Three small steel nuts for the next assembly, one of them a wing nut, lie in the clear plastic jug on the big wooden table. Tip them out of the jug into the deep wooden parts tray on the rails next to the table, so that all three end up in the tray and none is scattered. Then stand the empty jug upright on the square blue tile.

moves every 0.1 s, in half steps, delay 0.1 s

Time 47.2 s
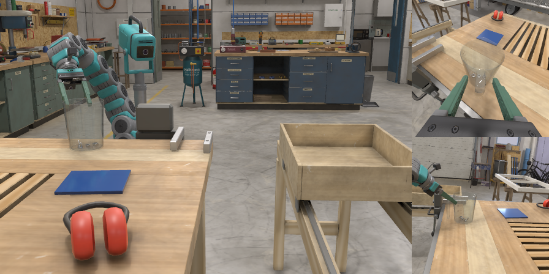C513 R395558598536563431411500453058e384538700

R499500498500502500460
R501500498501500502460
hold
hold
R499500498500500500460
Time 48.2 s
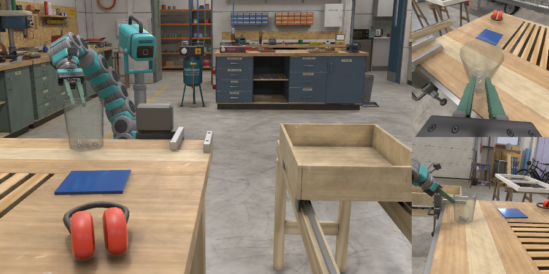C513 R395558598536563431411500454022e384538700

R501478496
R500458492
R499438488
R498426484
R499432480
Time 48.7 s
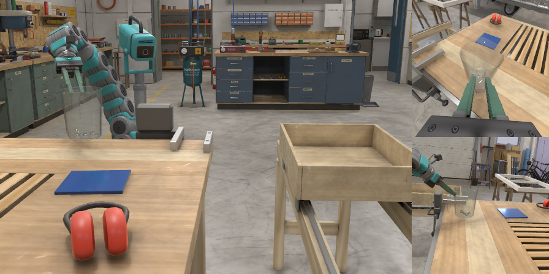C513 R394547597535564432411500454022e385535695

R499448482
R501474487
hold
hold
hold
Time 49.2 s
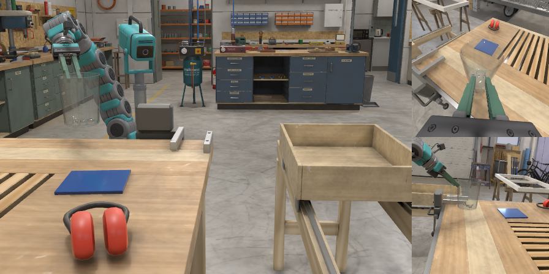C513 R394538594535563431411500454022e385532686

hold
hold
R499500498498500499500
hold
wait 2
R520498497
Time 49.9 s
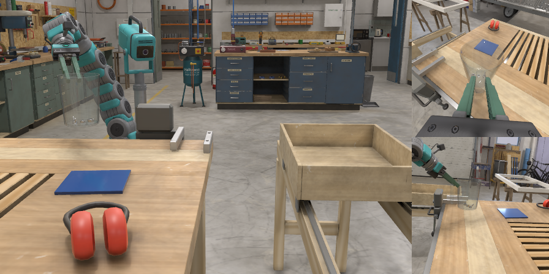C513 R394538594536563431411500454022e385532687

R540496493
R561492490500498500500
R579488487
R593488485498496501500
R602488487498494499500
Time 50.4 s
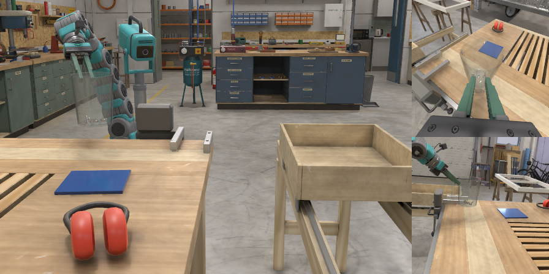C513 R407537592536563431412500453022e392530686

R606490488498492499500
R609490489496492499500
R609490489496490499500
R608490491496488501500
R608492491496486501500
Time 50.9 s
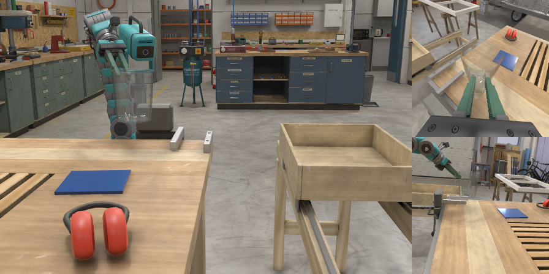C513 R436535589540562433415498448022e406528683

R608492493496486499500
R607492496496484499500
R609494497494484502500
R609496495492484502500
R609500497492482500500
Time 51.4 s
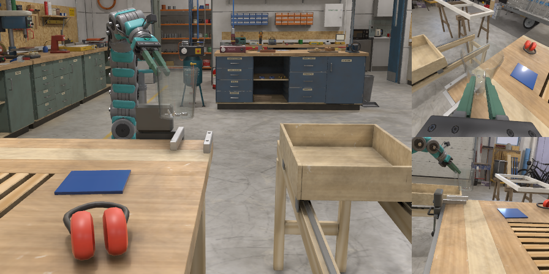C513 R466533588548561436423495437022e419528677

R608500500492480500500
R606502502492480502500
R607504504490480503500
R607508504488478503500
R605512507488478503500
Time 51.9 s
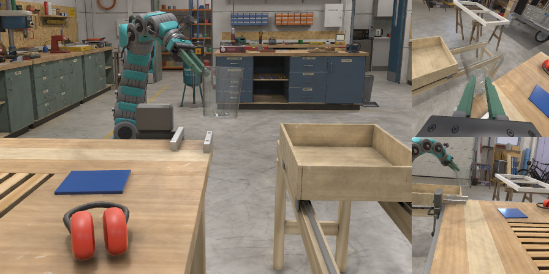C513 R496534588556558441435487425022e432530670

R604514509486478504500
R603518511487478506500
R601524514485478506500
R599528514483478507500
R598528519481480507500
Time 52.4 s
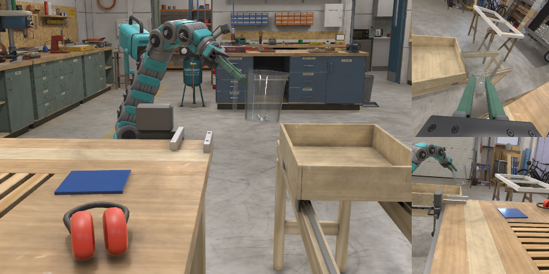C513 R526540591564556447453475416022e446535664

R595532522480480510500
R593538522478480510500
R591540523476478511500
R590546525476478513500
R584546527474480511500
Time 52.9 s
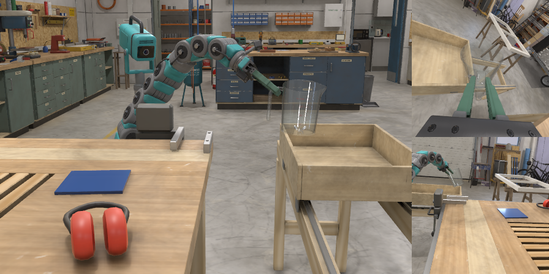C513 R553550597568553450473454415022e461543663

R580544528472482512500
R574544528471482514500e552546500
R569542525469482515500e547548498
R562542521469482515500e543544499
R557538520471484514500e541540497
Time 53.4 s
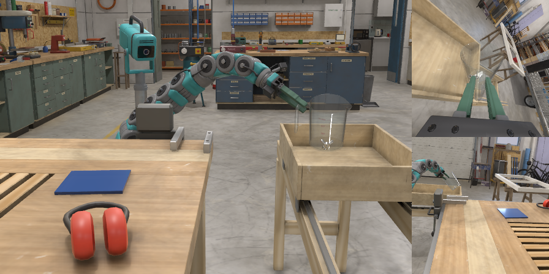C513 R575564604570549448494431428022e475554665

R553536519471486514500
R546530517469486515500
R540524518469486515500
R539524514469486515500
R536518511469488515500
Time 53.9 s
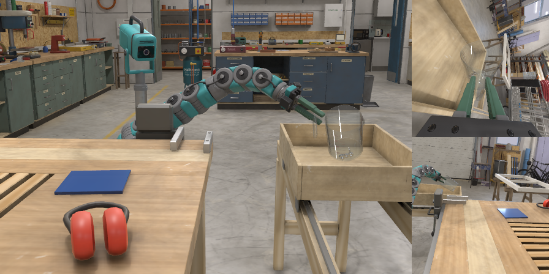C513 R590574610570544444515414451022e485565663

R530514511469490515500
R525514510469490515500
R523510508469490515500
R521506509467492515500
R519504507467494515500
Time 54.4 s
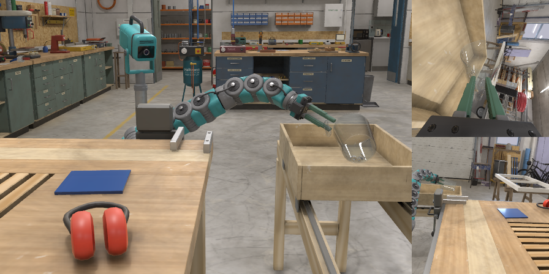C513 R599579613570538439533408480022e493573664

R517500508467494515500
R515498508469494517500
R513498511469494517500
R513498511467494517500
R511494511467496517500
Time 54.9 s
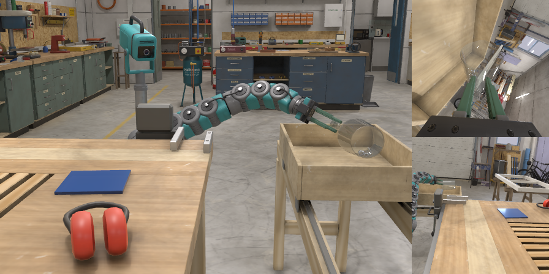C513 R605580615568530433548413510022e498578668

R509494512469498517500
R509494512469498517500
R509494512468498519500
R509496512472498518500
R508496512475500515500
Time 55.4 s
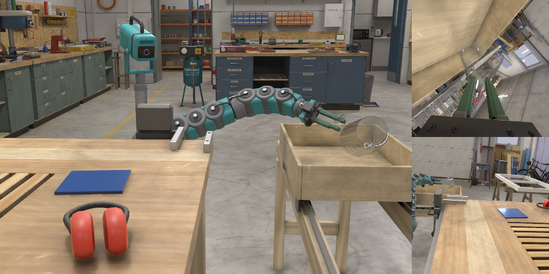C513 R608580618566521427562430536022e503582673

R505494511478500512500
R505496509482500511500
R504496505486500508500
R502498506489500505500
hold
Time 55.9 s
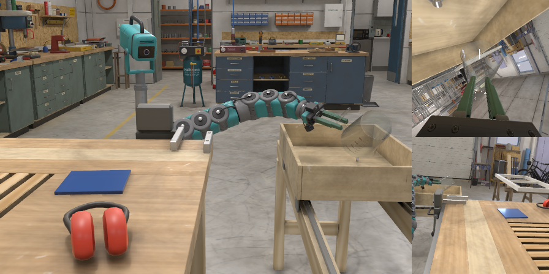C513 R611580620564515424570446548022e507585676

R498496501498500501500
hold
hold
hold
hold
R494496502
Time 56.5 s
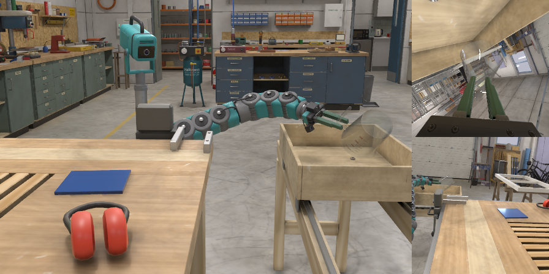C513 R611580621563514424570448549022e507585677

R492494502
hold
hold
hold
R488490493503502495500
R477482483508504490500
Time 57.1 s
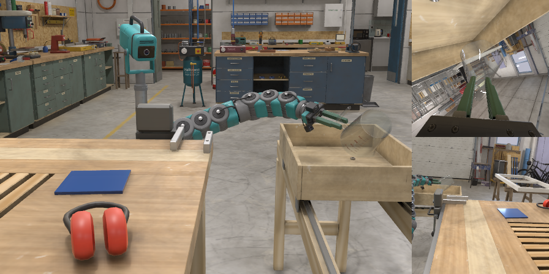C513 R610579621563514424570448549022e506584677

R465476472512506484500
R458472466516508481500
R448470460521510478500
R438464457522512475500
R434466454522512475500
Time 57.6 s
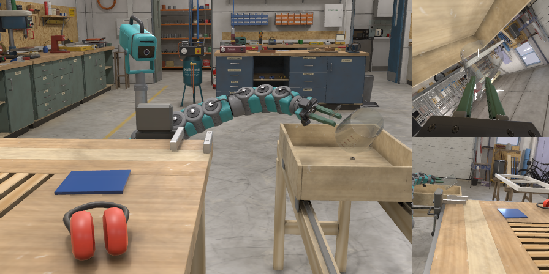C513 R599573612560516422563430534022e497574678

R436466455522512473500
R434468454524514473500
R432468454522512475500
R429472451522512475500
R425466454522514473500
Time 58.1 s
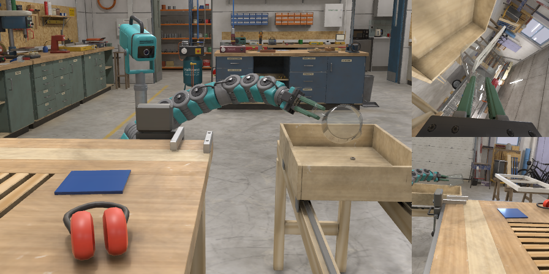C513 R584566600556520420548413512022e489565679

R425470454522514473500
R423470453520514474500
R418472450520514476500
R418470452522514475500
R417474452522516473500
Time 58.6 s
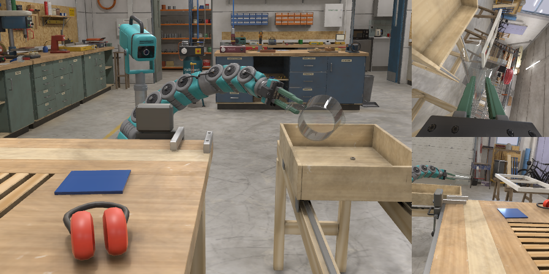C513 R561557585551525418523404485022e474552676

R414476451520516474500
R412476449520516476500
R412474451520516476500
R411474454520516474500
R409476454517516472500
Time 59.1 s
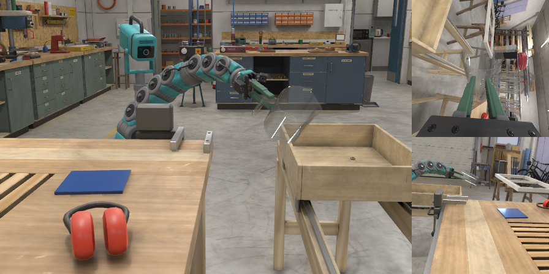C513 R540552573546531417499406465022e464546671

R406478453518516474500
R406480453520516474500
R406482451520516474500
R404484453520516476500
R403484454520518476500
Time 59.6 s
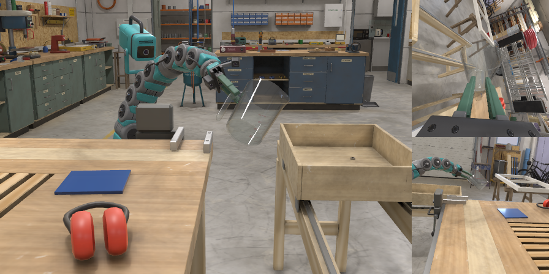C513 R515547559542537417471419449022e450540664

R403484456518518474500
R402490458518516474500
R402490460518516474500
R403490462520516476500
R403492464520516476500
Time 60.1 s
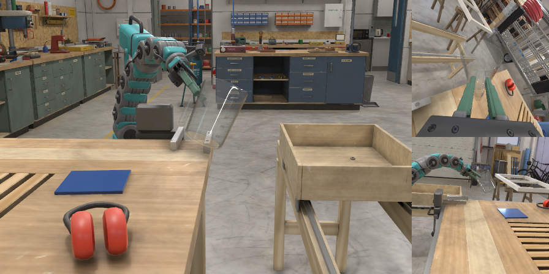C513 R488544547539544419445440441022e435536654

R402494467518518474500
R403498470520518474500
R404498474520516476500
R404502474521516478500
R402506477518518476500
